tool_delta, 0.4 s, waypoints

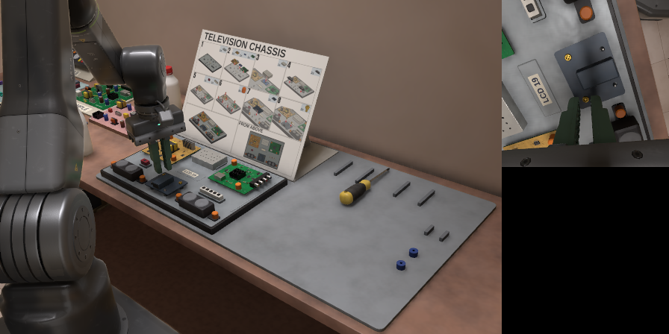R -230 593 1050, 0 100 0, -85 0 -52, 12. Base. Camera 1355, -4 50 86, 100 7 0

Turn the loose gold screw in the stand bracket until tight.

R500500496500500394500 B500500500
